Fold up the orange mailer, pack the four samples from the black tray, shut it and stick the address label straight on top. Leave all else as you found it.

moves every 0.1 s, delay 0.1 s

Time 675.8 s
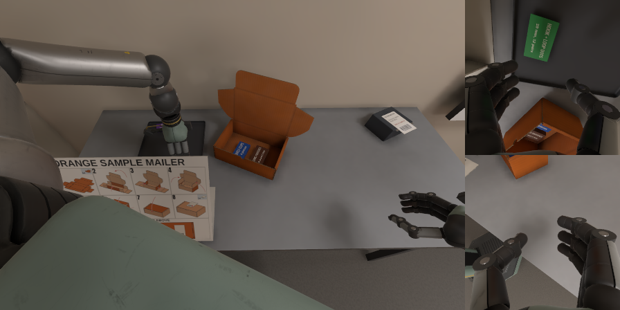C555 R611624299454567559579500561044t500469645i523530647m500530646r477530646e637549184 L450645364500600500490500599069t500545644i523458646m500457646r477457647e393541331 E524554

L486500496501507501500
hold
L499499499500501500500
hold
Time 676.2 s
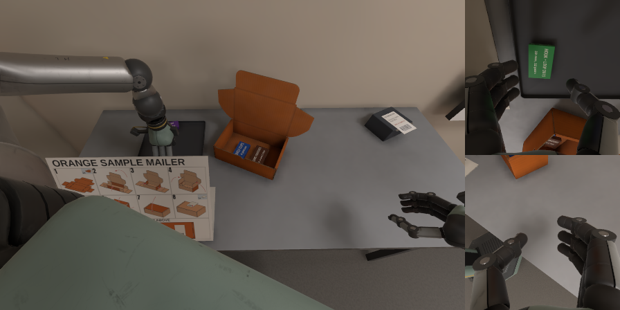C555 R611624299454567559579500561044t500469645i523530647m500530646r477530646e637549184 L442646362500600500504500600069t500545644i523458646m500457646r477457647e387543325 E524554

hold
L498518499
L498535499t500498500i500501500m500502500r500502500e507515508
L498536499t500496500i500502500
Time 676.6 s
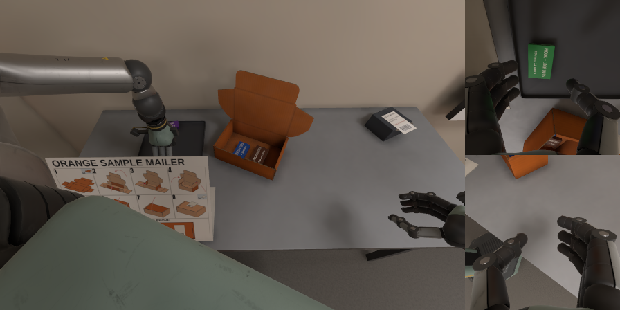C555 R611624299454567559579500561044t500469645i523530647m500530646r477530646e637549185 L442649362500600500505500600069t500545644i523457646m500457646r477457647e387544326 E524554

L499526500t500498500
L500521499
L500518499t500498500i500502500m500502500r500502500
L500511499t500495500i500505500m500505500r500505500
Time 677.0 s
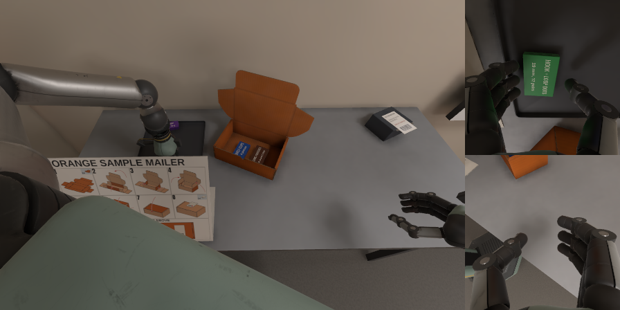C555 R611624299454567559579500561044t500469645i523530647m500530646r477530646e637549184 L441662362500600500505500600066t500542645i523459646m500459646r477459647e389549328 E524554

Lt500491500i500508500m500508500r500508500
Lt500490500i500511500m500511500r500511500
Lt500497500i500501500m500501500r500502500
Lt500493499i500503500m500503500r500503500
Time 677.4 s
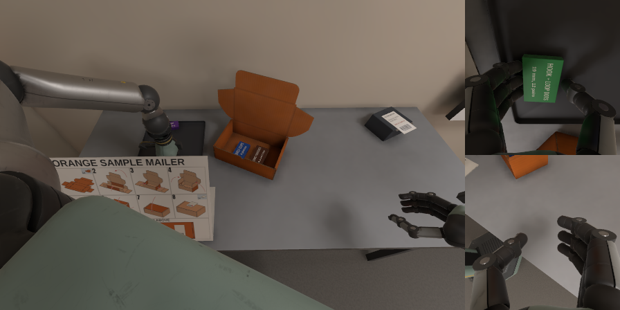C555 R611624299454567559579500561044t500469645i523530647m500530646r477530646e636549184 L441665362500600500505500600052t500536645i523466646m500466646r477465647e390550329 E524554

Lt500490498i500504499m500505499r500504499
Lt500490498i500506499r500506499
L499497499t500490498i500507499m500507499r500507499
L499478499i500507500
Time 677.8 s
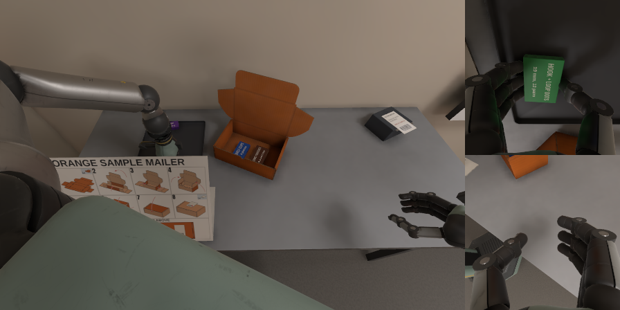C555 R611624299454567559579500561044t500469645i523530647m500530646r477530646e637549184 L441665362500600500505500600048t500532644i523467646m500467646r477467646e390550329 E524554

L500457500
L509449500500499500500
L519454500500496500500
L532468502499488500500e520486517
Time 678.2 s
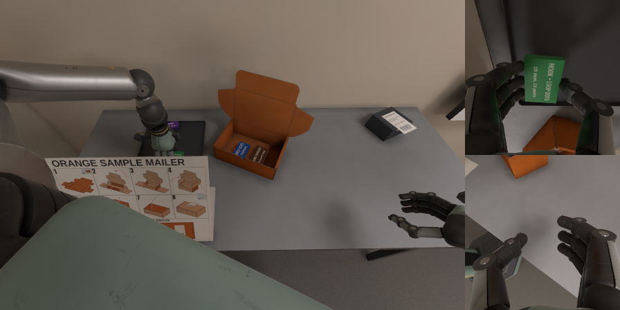C555 R611624299454567559579500561044t500469645i523530647m500530646r477530646e637549184 L443650362501600500504500600047t500533644i523468646m500468646r477468646e387546326 E524554

L543483505499480500500
L550492506499478500500
L553496505499478500500
L552498505500479500500
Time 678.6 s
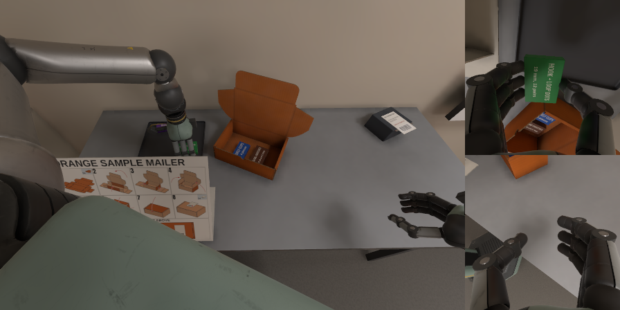C555 R611625299454567559579500561044t500469645i523530647m500530646r477530646e637549184 L460641364500600500479500598047t500533644i523468646m500468646r477468646e399542335 E524554

L552499505500479500500
L552499505500479500500e548498520
Re501501502 L551498505500479499500e549498516
L553498505500478499500e552493513
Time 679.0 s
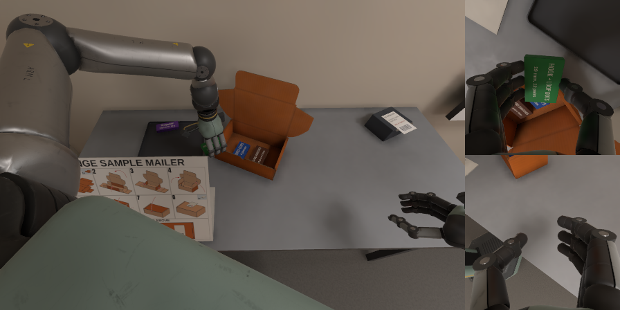C555 R611624299454567559579500561044t500469645i523530647m500530646r477530646e636549184 L483641366500600500450500586047t500533644i523468646m500468646r477468646e419541345 E524554

Re501498503 L552498505500479499500e553495510
L551498506500479500500e552502507
L552498506500479499500e552504504
L548500504500481499500e550501500
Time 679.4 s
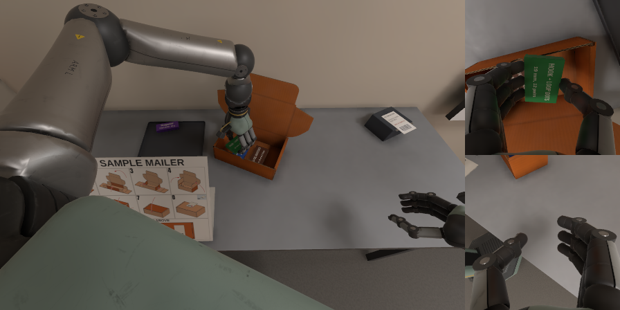C555 R611625299454567559579500561044t500469645i523530647m500530646r477530646e636549184 L509641370500600500422500563047t500533644i523468646m500468646r477468646e447541350 E524554

L543498504500483499500e546498497
L527499503500488500500
L513499502500494500500
L503499500
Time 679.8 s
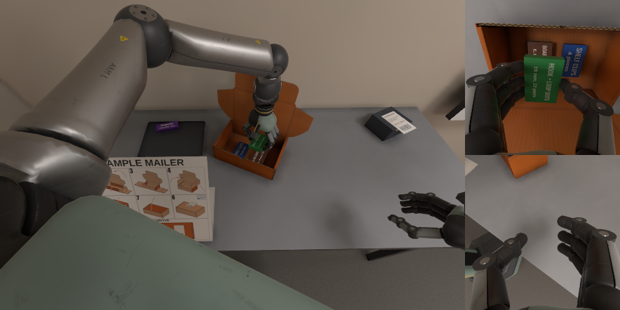C555 R610625299454567559579500561044t500469645i523530647m500530646r477530646e636549184 L524641371500600499411500545047t500533644i523468646m500468646r477468646e459540349 E524554

L499499500501500499500
hold
L499499499
L499502499
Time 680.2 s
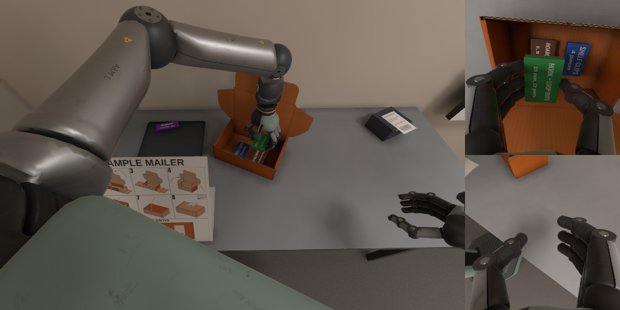C555 R611624299454567559579500561044t500469645i523530647m500530646r477530646e636549184 L525641372500600500410500543047t500533644i523468646m500468646r477468646e461541349 E524554

L499521500
L499539500
L498540499
L498530500
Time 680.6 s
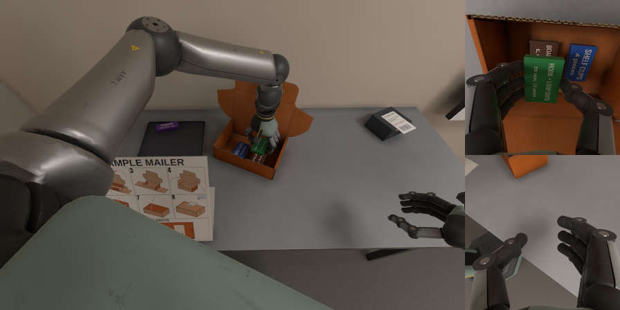C555 R611624299454567559579500561044t500469645i523530647m500530646r477530646e636549184 L526649372500600500410500544047t500533644i523468646m500468646r477468646e462546349 E524554

L499521499
L499516498t500493499i500504499m500504500r500504500
L499508500t500498500i500502500m500501500r500501500
Lt500501500i500499500m500499500r500499500
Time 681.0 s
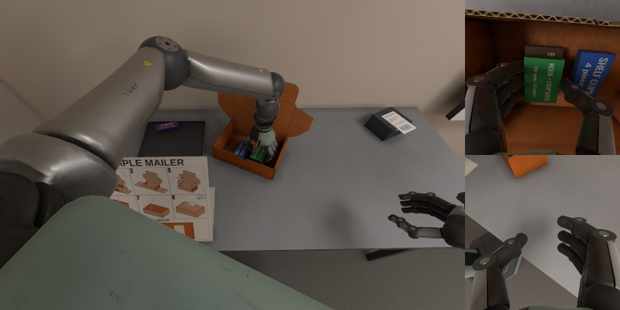C555 R611624299454567559579500561044t500469645i523530647m500530646r477530646e636549184 L525660371500600500410500544047t500533644i523468646m500468646r477468646e464553348 E524554

hold
Li500499500m500499500r500499500
Lt500501500i500499500m500499500r500499500
Lt500503500i500497500m500497500r500497500
Lt500504500i500496500m500497500r500497500
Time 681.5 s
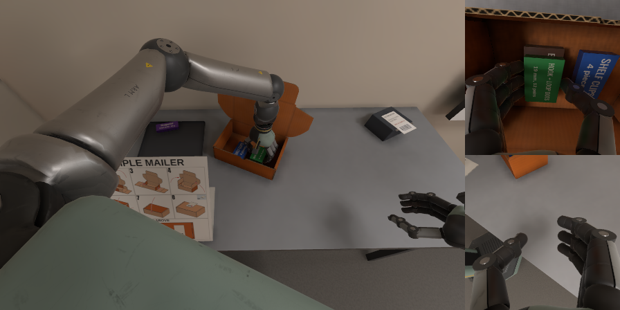C555 R611624299454567559579500561044t500469645i523530647m500530646r477530646e636549184 L525661372500600500410500544052t500535645i523466647m500466646r477466646e464553348 E524554

Li500497500
hold
L499496499m500499500r500499500
L499480499
L498462499r500499500e495475502
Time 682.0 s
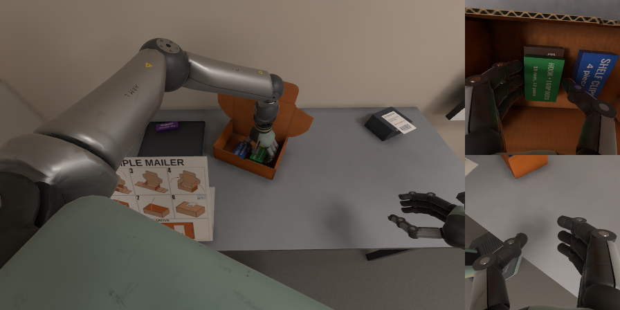C555 R611625299454567559579500561044t500469645i523530647m500530646r477530646e636549184 L525660372500600500410500544057t500538645i523463647m500464646r477464646e464553348 E524554

L498454499
L496457500500501500500t500502500i500498500m500498500r500498500
L484473505500510501500t500505500i500495500m500495500r500495500
L470493511500520501500t500509500i500492500m500491500r500492500
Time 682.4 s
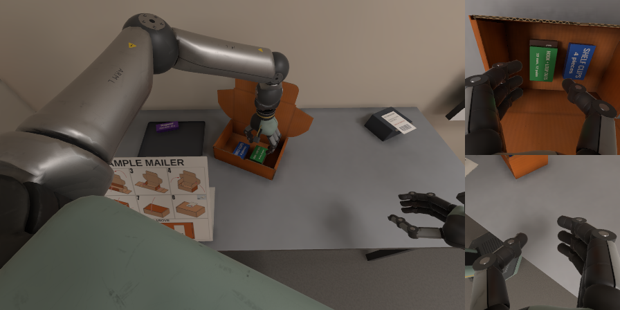C555 R611625299454567559579500561044t500469645i523530647m500530646r477530646e636549184 L525643372501600501410500544058t500539645i523463647m500463646r477463646e460542349 E524554

L463502514500524501500t500511500i500490500m500489500r500490500
L462502515500525501500t500512500i500489500m500489500r500489500
L464501514500525501500t500512500i500488500m500489500r500488500
L464500514501525501500t500512500i500488500m500489500r500488500e481491499
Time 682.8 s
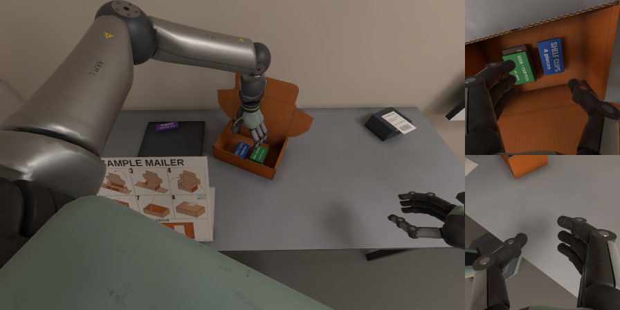C555 R611625299454567559579500561044t500469645i523530647m500530646r477530646e636549184 L511642377499600500430499571079t500549645i523452647m500452646r477452647e450539349 E524554

L464501513501524501500t500513500i500488500m500488500r500488500
L463501514501524501500t500513500i500489500m500488500r500489500
L463502514500525501500i500492500r500492500e478500498
L463501514500525501500e479503498
